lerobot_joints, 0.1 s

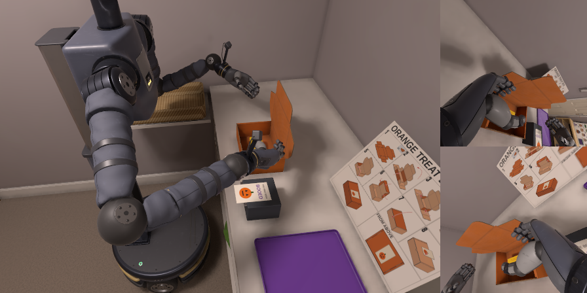R joints 21 69 -45 116 84 -13 80, 500 -175 1012, 14 98 -17, 90 -20 -39, 62, tips 15 8 124, 21 85 125, 4 85 126, -13 86 122, -28 88 109. L joints -4 21 4 122 62 -57 71, 489 146 1019, 21 -97 -11, -88 -24 42, 60, tips 15 -9 124, 21 -84 125, 4 -84 125, -12 -85 122, -28 -87 110. Torso joints 753. Base. Camera 316 -847 1602, 3 74 -67, 100 -7 -3
{"right_j1.pos": 21.4, "right_j2.pos": 69.4, "right_j3.pos": -45.2, "right_j4.pos": 116.3, "right_j5.pos": 84.2, "right_j6.pos": -12.5, "right_j7.pos": 80.0, "right_grip.pos": 65, "right_thumb_x.pos": 14.7, "right_thumb_y.pos": 7.9, "right_thumb_z.pos": 124.4, "right_index_x.pos": 21.4, "right_index_y.pos": 84.6, "right_index_z.pos": 125.2, "right_middle_x.pos": 3.5, "right_middle_y.pos": 85.2, "right_middle_z.pos": 125.6, "right_ring_x.pos": -12.8, "right_ring_y.pos": 85.7, "right_ring_z.pos": 121.9, "right_little_x.pos": -27.6, "right_little_y.pos": 87.8, "right_little_z.pos": 109.4, "left_j1.pos": -4.1, "left_j2.pos": 21.2, "left_j3.pos": 4.1, "left_j4.pos": 122.2, "left_j5.pos": 62.4, "left_j6.pos": -57.1, "left_j7.pos": 70.8, "left_grip.pos": 62, "left_thumb_x.pos": 14.9, "left_thumb_y.pos": -9.4, "left_thumb_z.pos": 124.4, "left_index_x.pos": 20.9, "left_index_y.pos": -83.9, "left_index_z.pos": 125.4, "left_middle_x.pos": 3.8, "left_middle_y.pos": -84.1, "left_middle_z.pos": 125.3, "left_ring_x.pos": -12.4, "left_ring_y.pos": -85.0, "left_ring_z.pos": 121.8, "left_little_x.pos": -27.8, "left_little_y.pos": -86.6, "left_little_z.pos": 109.6, "t1.pos": 752.6, "forward.pos": 0.0, "left.pos": 0.0, "turn_left.pos": 0.0}

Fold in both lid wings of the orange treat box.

{"right_j1.pos": 18.7, "right_j2.pos": 69.0, "right_j3.pos": -42.6, "right_j4.pos": 114.8, "right_j5.pos": 102.0, "right_j6.pos": -11.2, "right_j7.pos": 65.9, "right_grip.pos": 65, "right_thumb_x.pos": 14.7, "right_thumb_y.pos": 8.0, "right_thumb_z.pos": 124.4, "right_index_x.pos": 21.4, "right_index_y.pos": 84.8, "right_index_z.pos": 125.2, "right_middle_x.pos": 3.5, "right_middle_y.pos": 85.9, "right_middle_z.pos": 125.6, "right_ring_x.pos": -12.8, "right_ring_y.pos": 85.9, "right_ring_z.pos": 121.9, "right_little_x.pos": -27.8, "right_little_y.pos": 87.1, "right_little_z.pos": 109.5, "left_j1.pos": -4.1, "left_j2.pos": 21.2, "left_j3.pos": 4.1, "left_j4.pos": 122.2, "left_j5.pos": 62.4, "left_j6.pos": -57.1, "left_j7.pos": 70.8, "left_grip.pos": 62, "left_thumb_x.pos": 15.0, "left_thumb_y.pos": -9.7, "left_thumb_z.pos": 124.4, "left_index_x.pos": 20.9, "left_index_y.pos": -84.0, "left_index_z.pos": 125.0, "left_middle_x.pos": 3.8, "left_middle_y.pos": -84.3, "left_middle_z.pos": 125.4, "left_ring_x.pos": -12.4, "left_ring_y.pos": -85.2, "left_ring_z.pos": 121.8, "left_little_x.pos": -27.9, "left_little_y.pos": -86.6, "left_little_z.pos": 109.6, "t1.pos": 752.6, "forward.pos": 0.1, "left.pos": 0.0, "turn_left.pos": 0.0}
